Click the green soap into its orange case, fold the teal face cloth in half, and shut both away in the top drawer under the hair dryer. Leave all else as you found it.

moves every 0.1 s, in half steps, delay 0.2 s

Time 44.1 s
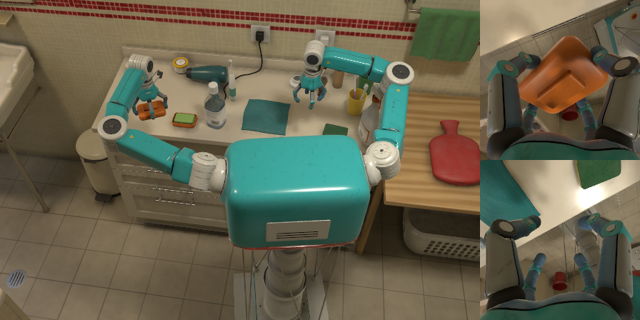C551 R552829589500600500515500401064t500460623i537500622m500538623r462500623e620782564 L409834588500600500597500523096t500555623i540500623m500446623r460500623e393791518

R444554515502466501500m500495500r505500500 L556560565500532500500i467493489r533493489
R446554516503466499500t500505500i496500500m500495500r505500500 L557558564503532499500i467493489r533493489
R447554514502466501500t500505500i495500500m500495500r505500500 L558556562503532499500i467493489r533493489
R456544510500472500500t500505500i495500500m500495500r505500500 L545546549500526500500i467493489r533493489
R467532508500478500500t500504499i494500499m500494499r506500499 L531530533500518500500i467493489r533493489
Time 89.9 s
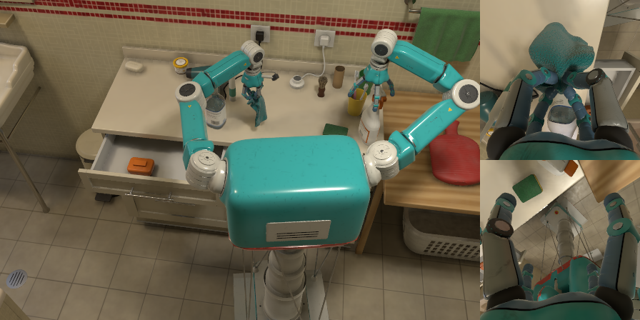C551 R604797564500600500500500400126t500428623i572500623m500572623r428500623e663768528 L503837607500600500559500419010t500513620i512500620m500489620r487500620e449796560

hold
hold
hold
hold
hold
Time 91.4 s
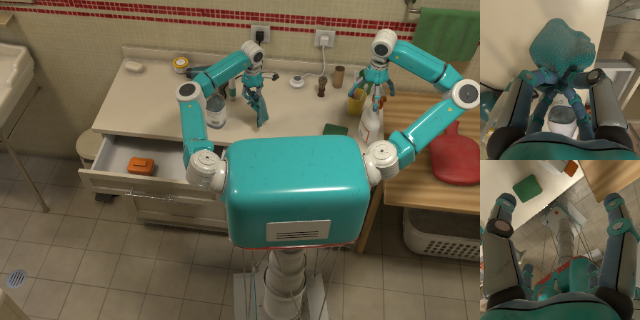C551 R604797564500600500500500400126t500428623i572500623m500572623r428500623e663768528 L503837607500600500559500419010t500513620i512500620m500489620r488500620e449796560

hold
hold
hold
hold
hold
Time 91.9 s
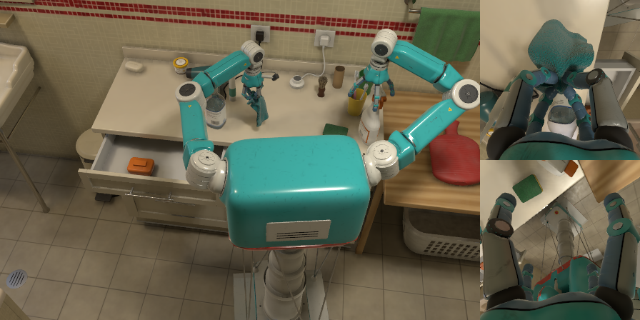C551 R604797564500600500500500400126t500428623i572500623m500572623r428500623e663768528 L503837607500600500559500419010t500513620i512500620m500489620r488500620e449796560

hold
hold
hold
hold
hold
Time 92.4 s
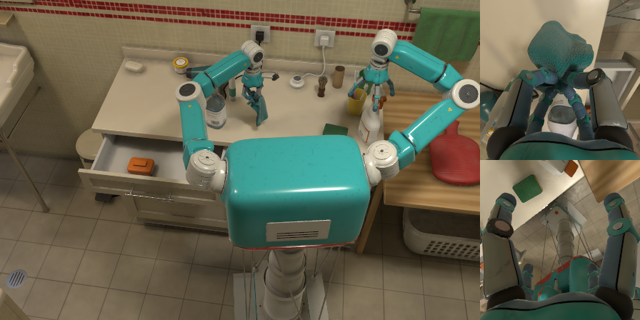C551 R604797564500600500500500400126t500428623i572500623m500572623r428500623e663768528 L503837607500600500559500419010t500513620i512500620m500489620r488500620e449796560

hold
hold
hold
hold
hold
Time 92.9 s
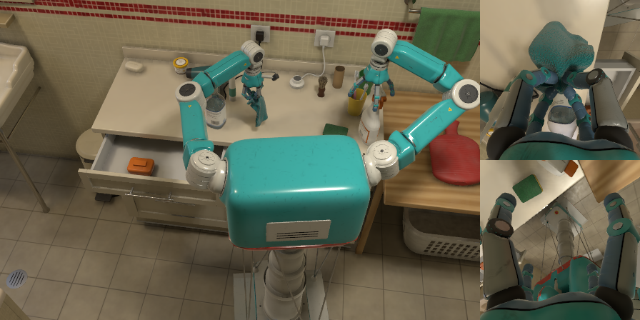C551 R604797564500600500500500400126t500428623i572500623m500572623r428500623e663768528 L503837607500600500559500419010t500513620i512500620m500489620r488500620e449796560

hold
hold
hold
hold
L494496482
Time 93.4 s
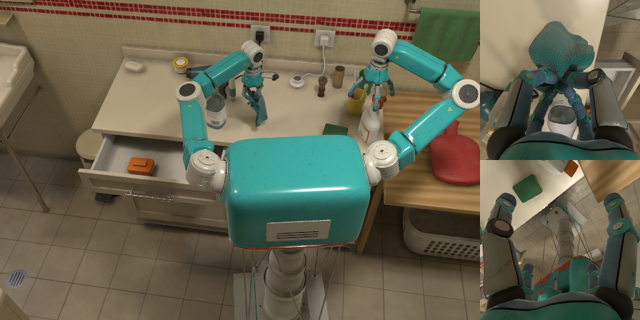C551 R604797564500600500500500400126t500428623i572500623m500572623r428500623e663768528 L503837607500600500559500419010t500513620i512500620m500489620r488500620e449796560

L487496464
L475494438e441496485
L466496415e427496478
L463506404e424506471
Re500500500 L462518401e427514469
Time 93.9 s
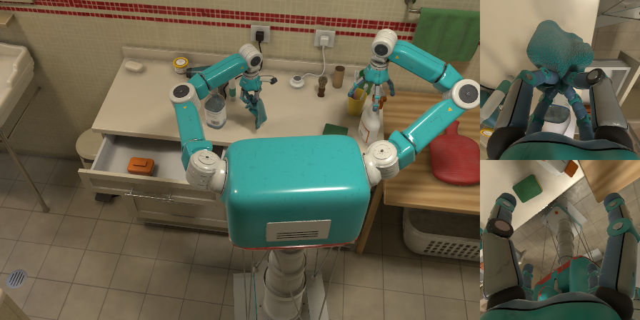C551 R604797564499600500500500400126t500428623i572500623m500572623r428500623e663768528 L499837598500600500559500419010t500513620i512500620m500489620r488500620e437795557

L465532405e433518468
L464548410
L463552423
L458562431
L450566448
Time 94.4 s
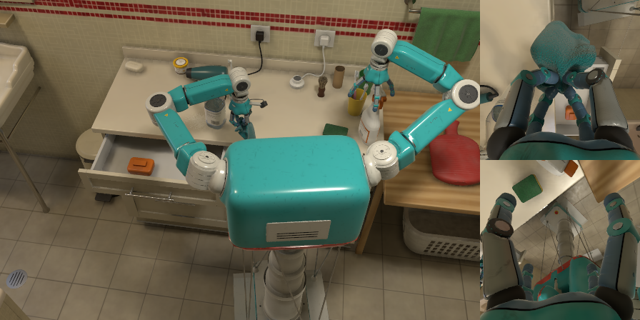C551 R604797564500600500500500400126t500428623i572500623m500572623r428500623e663768528 L489846573500600501559501419010t500513620i512500620m500489620r488500620e419801548

L441566466
L435564483
L431560497e453526447
L430558506e459526449
L431558509
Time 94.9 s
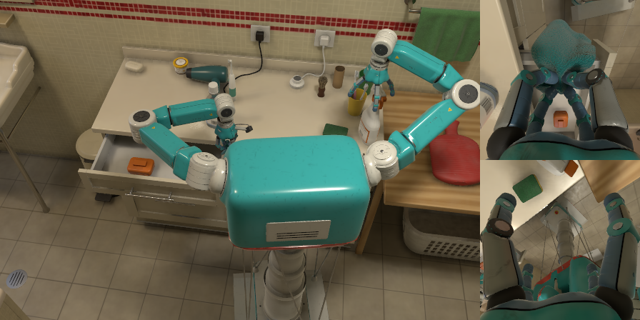C551 R604797564500600500500500400126t500428623i572500623m500572623r428500623e663768528 L474864563500600500559500419010t500512620i512500620m500489620r488500620e405809535

L431556509
L431552509500500500500
L432550507
L434548508
L434544508
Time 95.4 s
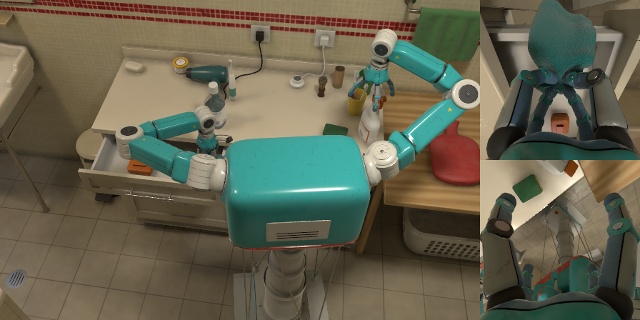C551 R604797564500600500500500400126t500428623i572500623m500572623r428500623e663768528 L454880566500600500559500419010t500512620i512500620m500489620r488500620e396812523

L436542508
L436540508
L438538509
L438538509
L436538508
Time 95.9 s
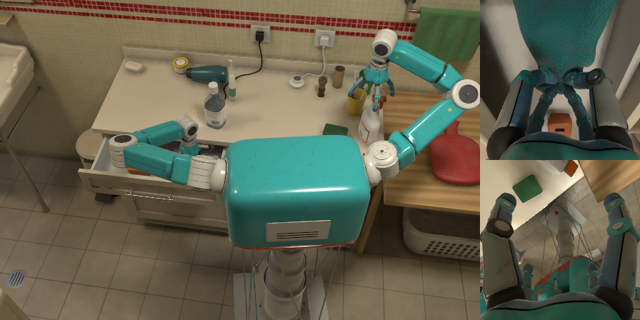C551 R604797564500600500500500400126t500428623i572500623m500572623r428500623e663768528 L437893569500600500559500419010t500512620i512500620m500489620r488500620e393814516

L436538508
L441536508
L452528505
L465520504t500485491i477500484r524500484
L480510502t500492495i486500491m500514491r515500491
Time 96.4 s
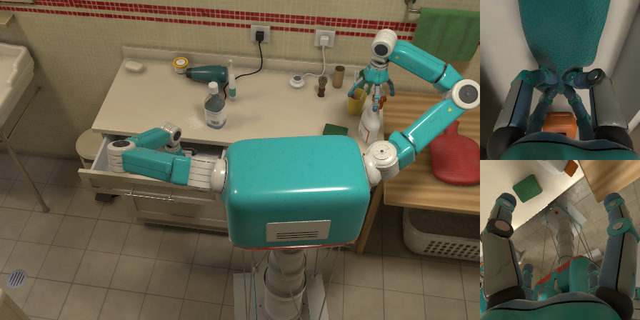C551 R604797564500600500500500400126t500428623i572500623m500572623r428500623e663768528 L420903571500600500559500419010t500512620i512500620m500489620r488500620e392816513

Lt500507501i504500500m500495500r496500500
Lt500518503i518500503m500481503r483500503
Lt500519503i520500503m500479503r481500503
Lt500514501i518500502m500481502r482500501
Lt500505500i508500501m500492501r492500500
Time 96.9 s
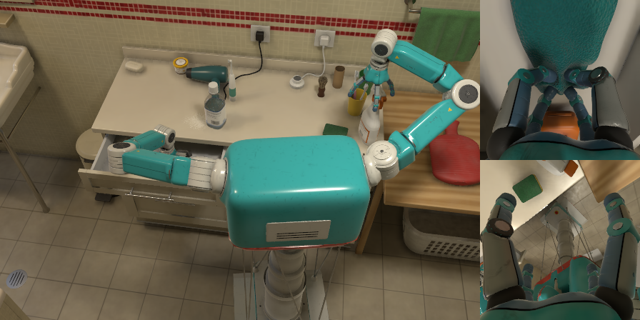C551 R604797564500600500500500400126t500428623i572500623m500572623r428500623e663768528 L416906572500600500559500419031t500524623i521500622m500479622r479500622e392817513

Li502500500m500498500r498500500
Lt500499500
Lt500497499i495500499m500505499r504500499
Lt500493498i490500497m500510497r510500497
hold
Lt500497500i495500499m500505499r505500499
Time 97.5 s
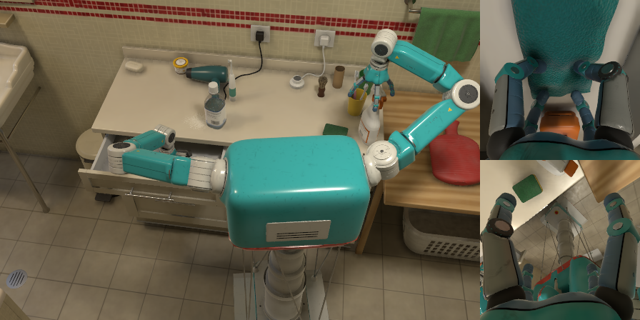C551 R604797564500600500500500400126t500428623i572500623m500572623r428500623e663768528 L416906572500600500559500419045t500530622i528500622m500472622r471500622e392817513

L501494498t500505502i507500502m500493502r494500502
L501482498
L500464500
L500440500
L500420500
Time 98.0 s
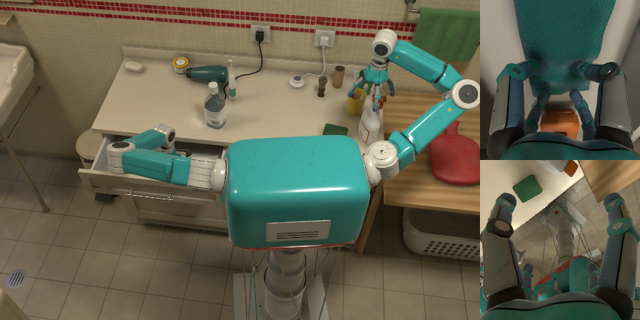C551 R604797564500600500500500400126t500428623i572500623m500572623r428500623e663768528 L416902572500600500559500419049t500531623i531500623m500469623r470500623e391815512

L499412497r499500500
L497414493t500502500i502500500m500498500r497500500
L491424473503500499500
L484438450506500499500t500503500i504500500m500496500r496500500
L475464430507500497500t500503500i504500500m500496500r496500500
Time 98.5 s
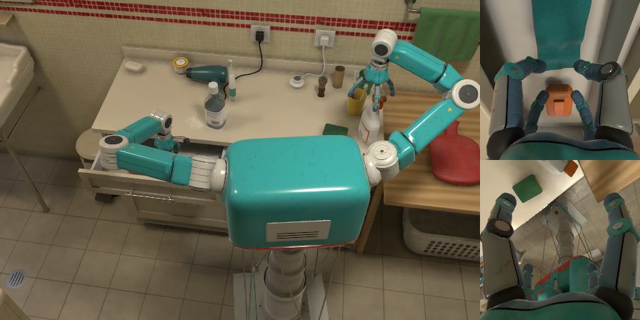C551 R604797564500600500500500400126t500428623i572500623m500572623r428500623e663768528 L415880569500600501559501419053t500533623i533500623m500467623r467500623e388802506

L470486420508500498500t500503500i504500500m500496500
L470498416508500498500t500504500i504500500m500496500r496500500
L470502416508500498500
L469502417510500499500t500505500i505500500m500495500r495500500
L469502417511500497500
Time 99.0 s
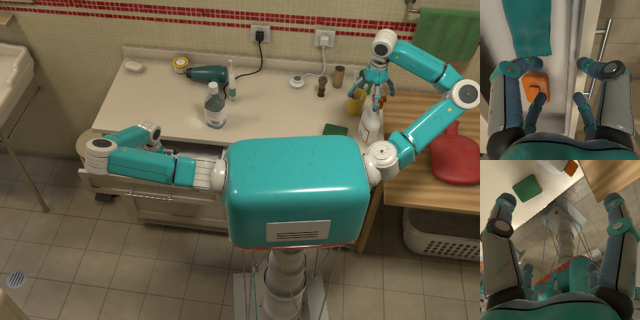C551 R604797564500600500500500400126t500428623i572500623m500572623r428500623e663768528 L408877548501600509559506420063t500538623i538500623m500462623r462500623e386784486

L470506416509500496500t500506500i506500500m500494500r494500500
L471514418508500498500t500503500i504500500m500496500r496500500
L474538425507500500500t500505500i505500500m500495500r495500500
L476560436507500500500t500503500
L485578456
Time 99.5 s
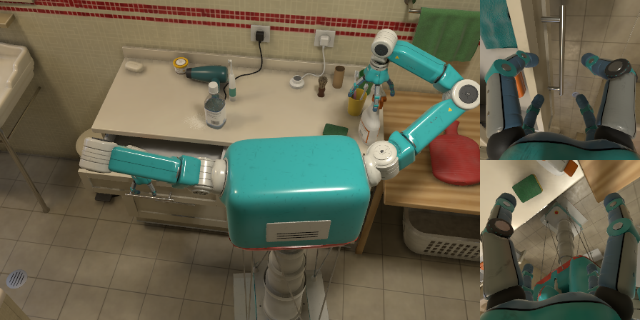C551 R604797563500600500500500400126t500428623i572500623m500572623r428500623e663768528 L399883525503598518559513420077t500545623i545500623m500455623r455500623e390770476

L494586472
L497590482
L497586486
L499564490
L499542497
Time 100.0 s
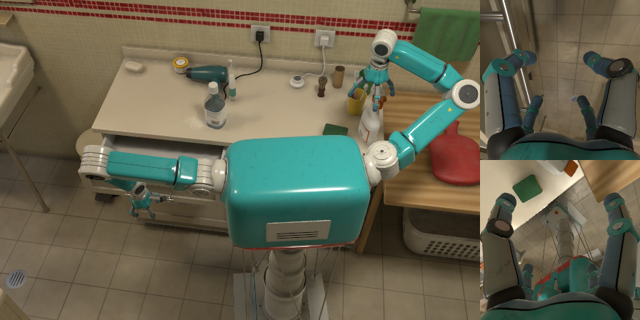C551 R604797564500600500500500400126t500428623i572500623m500572623r428500623e663768528 L397905519503598519559514421079t500546623i546500623m500454623r454500623e385786480

L502520513
L505504534
L509496557e499514528
L513498574
L514496596
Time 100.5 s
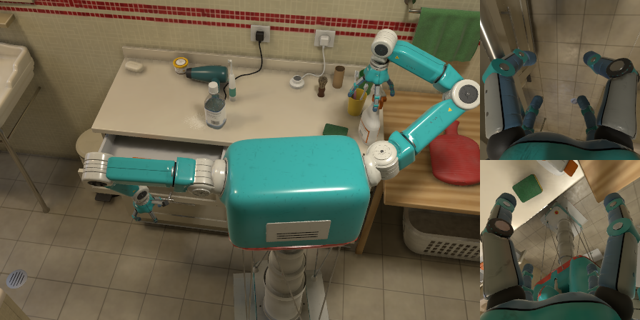C551 R604797563500600500500500400126t500428623i572500623m500572623r428500623e663768528 L398911524503598519559513421078t500546623i544500623m500455623r454500623e384794484

L515496594i503500500m500498500
L515496589i504500500
L513496588m500497500
L513496588i504500500
L514496591i504500500
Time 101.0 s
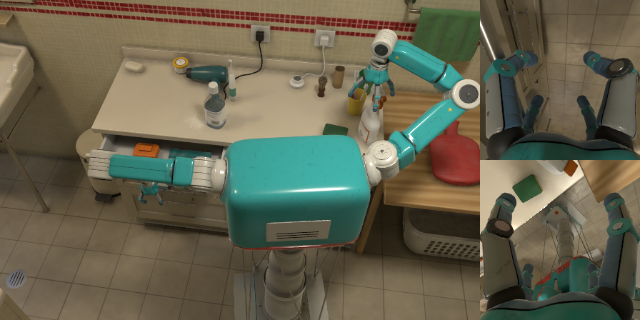C551 R604797563500600500500500400126t500428623i572500623m500572623r428500623e663768528 L402911547503598519559514421078t500546623i545500623m500455623r454500623e385802494

L514496591
L513496588i504500500m500497500
L512496580
L511494570
L509494557i503500499
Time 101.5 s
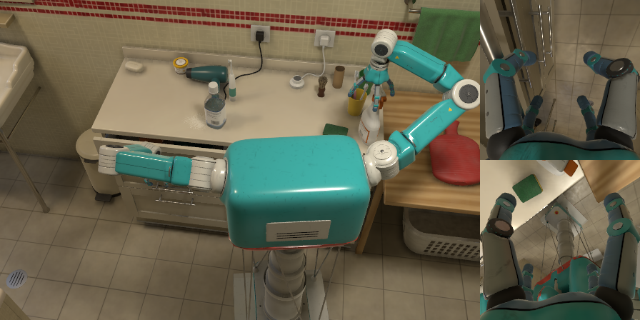C551 R604797563500600500500500400126t500428623i572500623m500572623r428500623e663768528 L405911569503598519559514421080t500546623i547500624m500453623r454500623e389811507

L508494547
L506494539m500499499
L505496529
L502498515i501500500m500501500
Li501500500
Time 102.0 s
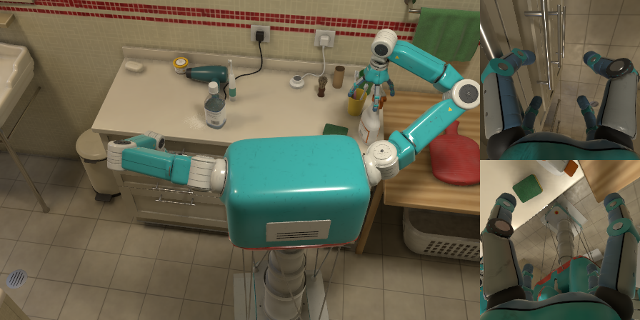C551 R604797563500600500500500400126t500428623i572500623m500572623r428500623e663768528 L407911580503598519559513420080t500546623i547500623m500453623r454500623e392815514

hold
hold
L500494496i503500500
L497492475t500502500i506500500m500496500r498500500
L492486445496498500500m500496500
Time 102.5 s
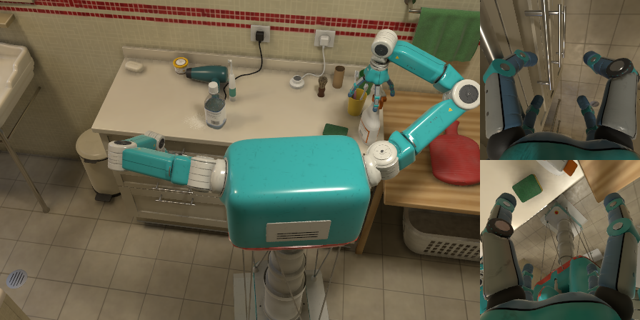C551 R604797564500600500500500400126t500428623i572500623m500572623r428500623e663768528 L407911580503598520559515421079t500546623i546500623m500454623r454500623e392815513

L489476427494500501500t500504500i504500500m500495500r496500500e478458460
L491466435493500500500r496500500e482450465
L493458454490500501500t500504500i503500500m500496500r495500500e488458474
L494454464490500501500t500504500i503500500m500496500r495500500
L495454466490500501500t500504500i503500500
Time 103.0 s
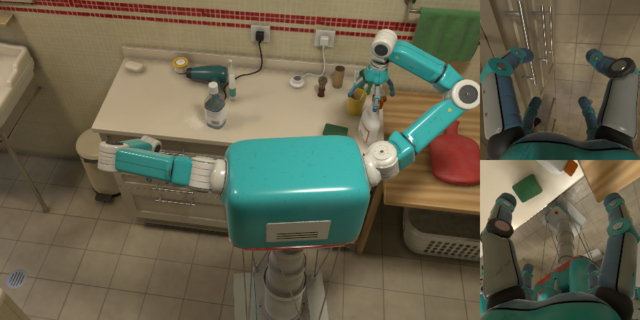C551 R604797564500600500500500400126t500428623i572500623m500572623r428500623e663768528 L405904566502599515559511420089t500551624i551500623m500449623r449500623e387804505

L496454469489500503500t500505500i505500500m500495500r495500500
L496454472489500503500t500503500i503500500m500497500r497500500
L495454471490500501500t500505500i505500500m500495500r495500500
L496454469488500500500t500503500i503500500m500497500r497500500
L497458475490500501500t500505500i505500500m500495500r495500500
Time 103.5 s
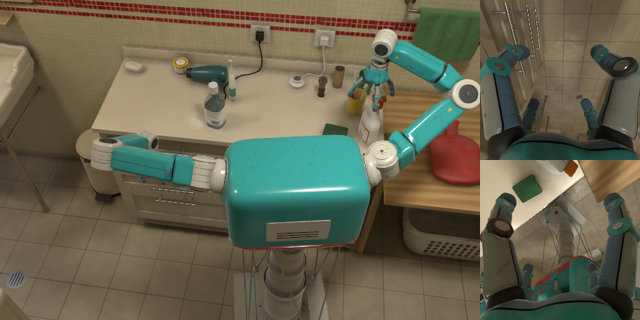C551 R604797564500600500500500400126t500428623i572500623m500572623r428500623e663768528 L403891556500600504559503419102t500558624i557500623m500442623r442500623e386795499

L498468480493500500500i504500500
L498482487
hold
hold
hold
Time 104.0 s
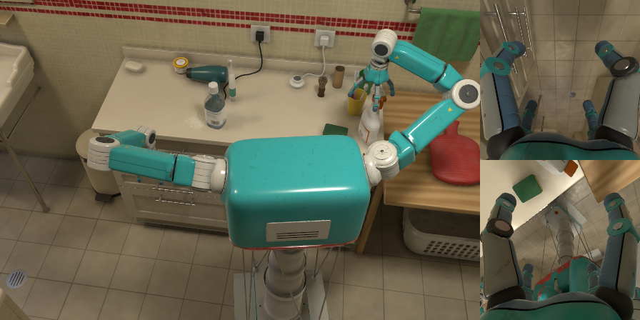C551 R604797564500600500500500400126t500428623i572500623m500572623r428500623e663768528 L403886552500600500559500419110t500562624i561500623m500439624r439500623e386791495

hold
hold
hold
hold
hold
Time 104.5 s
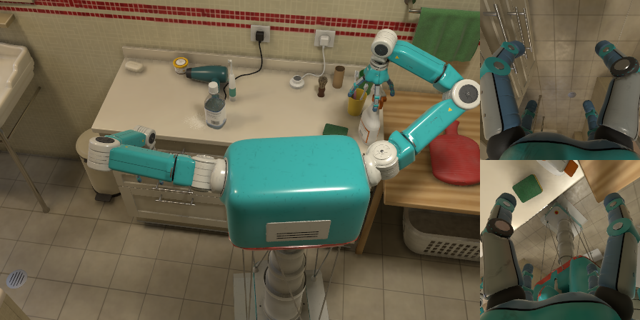C551 R604797564500600500500500400126t500428623i572500623m500572623r428500623e663768528 L403886552500600500559500419110t500562624i562500623m500439624r439500623e386791495

hold
hold
hold
hold
hold
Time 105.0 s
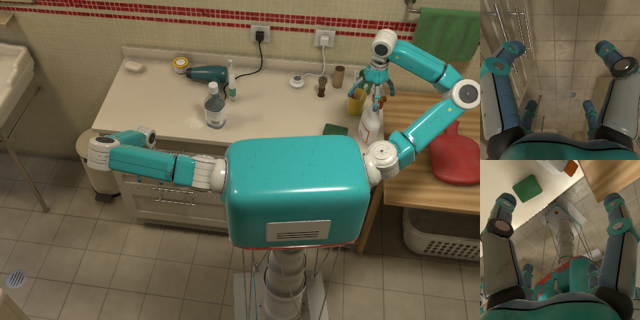C551 R604797564500600500500500400126t500428623i572500623m500572623r428500623e663768528 L403886552500600500559500419110t500562624i562500623m500439624r439500623e386791495

done
